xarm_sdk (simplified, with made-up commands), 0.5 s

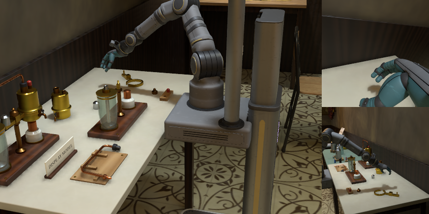R 584 -233 113, 43 36 -83, 64 -77 0, 45, tips 13 10 104, 20 68 105, 5 69 105. Base. Camera -231 1491 733, 28 -87 -40, -96 -29 -3
arm.set_servo_cartesian([584.3, -233.3, 112.8, -179.8, -33.8, 39.3])
arm.set_gripper_position(479)
arm.move_thumb(12.8, 10.5, 104.1)
arm.move_index(20.4, 68.2, 105.1)
arm.move_middle(5.1, 68.8, 105.0)
base.move(0.0, 0.0, 0.0)

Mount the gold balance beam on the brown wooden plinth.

arm.set_servo_cartesian([622.9, -314.5, 105.4, -180.4, -35.8, 13.7])
arm.set_gripper_position(482)
arm.move_thumb(12.8, 10.2, 104.1)
arm.move_index(20.3, 67.7, 105.1)
base.move(-0.1, -0.1, 0.0)
